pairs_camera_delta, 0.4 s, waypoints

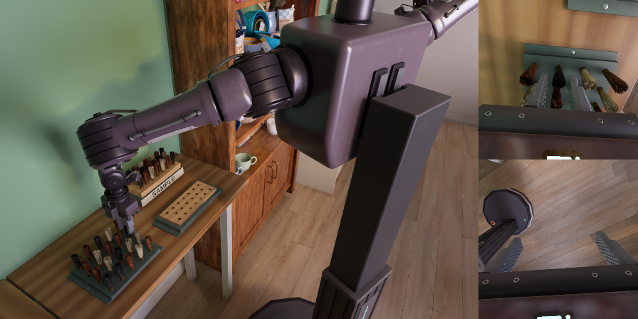R 606 -360 1155, -1 83 56, 79 -34 51, 110. L -363 217 1037, 0 83 56, 87 28 -41, 29. Base. Camera 839, 1 -83 -56

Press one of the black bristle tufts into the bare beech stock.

R: position x=+0 y=+0 z=-1 | L: position x=+0 y=+1 z=+2 rotation rx=+0.2 ry=-0.3 rz=+0.4 grip=-29 | base forward=+0 left=+0 turn_left=+0.0
